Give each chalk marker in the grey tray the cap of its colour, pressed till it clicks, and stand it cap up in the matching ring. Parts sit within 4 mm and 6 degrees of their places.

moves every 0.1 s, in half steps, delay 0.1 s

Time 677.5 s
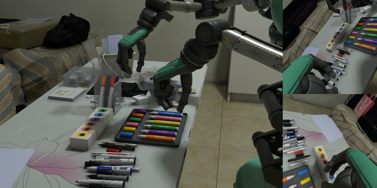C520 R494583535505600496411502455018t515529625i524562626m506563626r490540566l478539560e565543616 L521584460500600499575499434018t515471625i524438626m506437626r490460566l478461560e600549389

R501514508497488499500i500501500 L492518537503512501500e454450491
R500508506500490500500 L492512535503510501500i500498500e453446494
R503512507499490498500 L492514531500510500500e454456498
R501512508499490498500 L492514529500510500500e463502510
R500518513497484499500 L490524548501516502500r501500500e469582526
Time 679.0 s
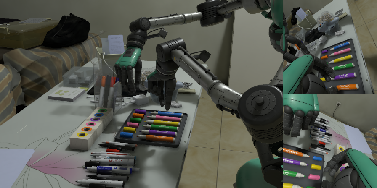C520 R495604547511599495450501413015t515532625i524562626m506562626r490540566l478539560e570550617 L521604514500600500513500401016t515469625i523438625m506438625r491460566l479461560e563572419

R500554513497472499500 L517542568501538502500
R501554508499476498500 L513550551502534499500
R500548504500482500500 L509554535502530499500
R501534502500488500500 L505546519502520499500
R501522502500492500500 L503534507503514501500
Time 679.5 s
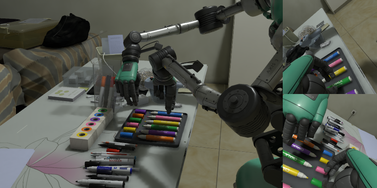C520 R495617550513599496470500405015t515532625i524562626m506562626r490540566l478539560e567555611 L525616530500600499482500402016t515469625i523438625m506438625r491460566l479461560e557577434

R501510502 L503518501
R500504500 L500506500
L500500500
hold
hold
R503510501e499498503 L503510501
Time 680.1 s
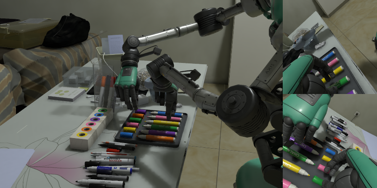C520 R495620550514599497474500404015t515532625i524562626m506562626r490540566l478539560e566557609 L525620531500600500476500403016t515469625i523438625m506438625r491460566l479461560e558577436

R503524501 L506524504
R505534502498500501500 L509534507
R504536500 L509536507
R504532500 L508534504
R502528499 L505530502
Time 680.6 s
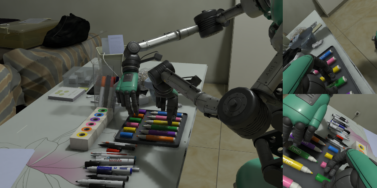C520 R496627550513599496474499404015t515532625i524562626m506562626r490540566l478539560e567559608 L527626532500600501476501403016t515469625i523438625m506438625r491460566l479461560e559579437

R502522499 L503524501
R500518500 L501520502
R500514500 L500514500
R501514502 L502512499
R501512502 L502508499
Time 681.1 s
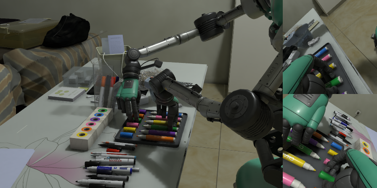C520 R496632550513599496474499404016t515532625i524562626m506562626r490540566l478539560e567561606 L527633533500600501476500403016t515469625i523438625m507438625r491460566l479461560e561581438

L500504500
hold
Rt500500499m501501500
Rt500502499i500497500m501500500 Lt500497500m500502500
Ri500494500 Lt500494500i500504501m500506500
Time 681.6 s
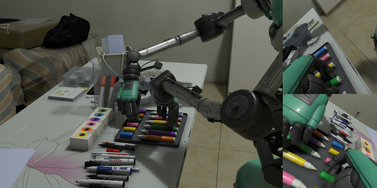C520 R496633550513599496474499404016t515531624i524563626m506562625r490540566l478539560e567561605 L528633533500600500476500403016t515469625i523438625m507438626r491460566l479461560e561581438

Rt499500500
Rt500503499i499498499m499499500 Lt500498499i500505500m500500499
Rt501510498i499497498m499496499r500500498l501500498 Lt500494498i500502499m500503498
Rt502517495i498494497m499493497r500500497 Lt501487496i500505498m499506497r500500499l500500499
Rt502518494i499492497l501500497 L500502500500502500500t501481494i499507497m499510497r500500497l500500497
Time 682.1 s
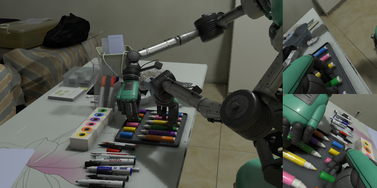C520 R496633550513599496474499404014t515531624i524560626m506561625r490540566l478539559e567561605 L528633533500600500476500403014t515469625i524440626m507439626r491460566l479461560e561581438

Ri498491497m500492497r500500497 Lt502478493i498509497m499510496
R501498502t502516495r500500497l501500497 L500502500500500500500i498509497r499500497
R500484500 L500488500r499500497l501499497
R499464498r500500497l500500498 L500472500t501479493
R500456487493506503500l500500498 L500460500506500500500r500500497
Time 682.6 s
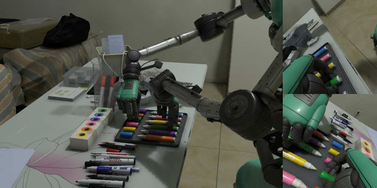C520 R496632550513599496474500404012t515533624i523560625m507561625r490540561l479539555e567561606 L528632533500600500475500403011t516467625i523440626m506441626r490460562l479460556e560581438

R500466477485514506500 L500464500514500497500r500499497l500500498
R499484468481518507500r500501497l500501498 L500478500519498495500
R496496467481520507500e519510510 L500492500519498495500r500499497l500500498
R498500473485516506500 L500500500516500496500
R499500481489510504500i499491497r500501499l500501499 L500502500512500498500
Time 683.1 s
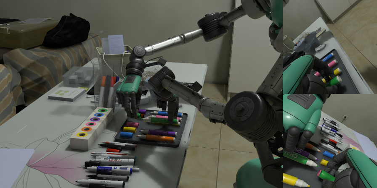C520 R495626543507598482462486409012t515533624i523560625m507561625r490541557l479540552e571562610 L528626533503599513476513404011t515467625i523440626m506441626r490459558l479460553e562581435

R501500491494504502500 Lr500499498l500499499
hold
Rr499501499l500501499
R500500500
hold
R505502496501502502500
R512504493501502504500
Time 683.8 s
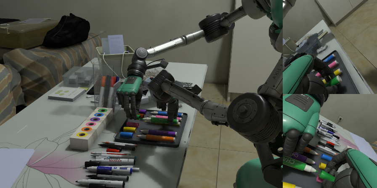C520 R495626541505597478459482410012t515533624i524560625m507561625r490542556l478542551e572563610 L527626533503599517476517404011t515467625i523440626m506441626r490458556l478459551e564581434

R521504492501502504500
R525502493
R523500493
R519500495
R511498496
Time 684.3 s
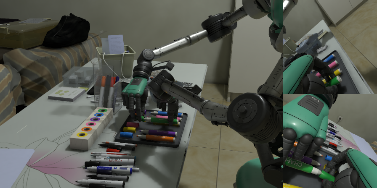C520 R499627540503598479458482411012t515533624i524560625m507561625r490542556l478542551e576563613 L528626533503599517476517404011t515467625i523440626m506441626r490458556l478459551e564581434

hold
hold
R501500502
R503498501500498500500
R504498499
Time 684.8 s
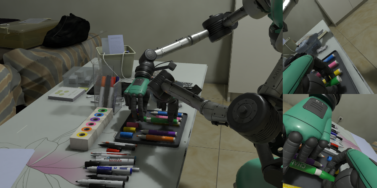C520 R501627540503598479459482411012t515533624i524560625m507561625r490542556l478542551e576563614 L528626533503599517476517404011t515467625i523440626m506441626r490458556l478459551e564581434

R502498495500496500500
R500500496500492500500
R500498496500486500500
R502498495500482500500
R505498496500480500500
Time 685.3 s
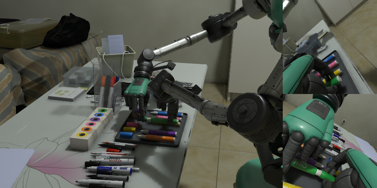C520 R501627539505598479466482408012t515533624i524560625m507561625r490542556l478542551e575563612 L528626533503599517476517404011t515467625i523440626m506441626r490458556l478459551e564581434

hold
hold
hold
R502492499503494507500 L498498501502500506500
R502486499504490516500 L494496502503500514500
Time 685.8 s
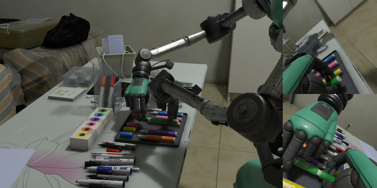C520 R502627538506598480472482406012t515533624i524560625m507561625r490542556l478542551e574564611 L527626533503599517476517404011t515467625i523440626m506441626r490458556l478459551e564581434

R498478501507492525500 L489496504505500524500
R494472502507498530500 L487498505507500531500
R493470503508500533500 L484498504509500535500
R493470503506500534500e518482530 L486498503509500535500
R494470502507500536500 L484498504506500534500
